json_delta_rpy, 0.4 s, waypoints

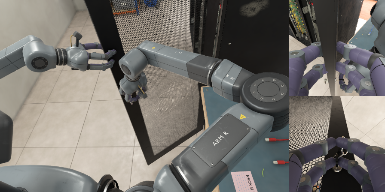R 594 -105 161, 27 21 -94, -61 79 0, 0, tips 22 -9 175, 22 7 175, -22 9 176, -22 -11 176. L 616 -55 379, 51 -73 -47, -82 -57 1, 0, tips 22 5 173, 22 -12 175, -22 -13 174, -22 4 174. Camera -5 -309 854, 64 16 -75, 7 -99 -16

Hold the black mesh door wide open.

{"right": {"position": {"x": 7.0, "y": 6.0, "z": 0.6}, "rotation": {"roll": 0.1, "pitch": -0.2, "yaw": -0.7}, "thumb": {"thumb_x": 0.0, "thumb_y": 1.8, "thumb_z": -0.8}, "index": {"index_x": 0.0, "index_y": -3.0, "index_z": -1.5}, "middle": {"middle_x": 0.0, "middle_y": -4.5, "middle_z": -1.8}, "ring": {"ring_x": 0.0, "ring_y": 4.3, "ring_z": -1.6}}, "left": {"position": {"x": -2.0, "y": 1.0, "z": 0.9}, "rotation": {"roll": 0.3, "pitch": -0.1, "yaw": 0.3}, "thumb": {"thumb_x": 0.0, "thumb_y": -19.0, "thumb_z": -11.0}, "index": {"index_x": 0.0, "index_y": 37.6, "index_z": -22.2}, "middle": {"middle_x": 0.0, "middle_y": 31.1, "middle_z": -16.1}, "ring": {"ring_x": 0.0, "ring_y": -35.6, "ring_z": -23.8}}}
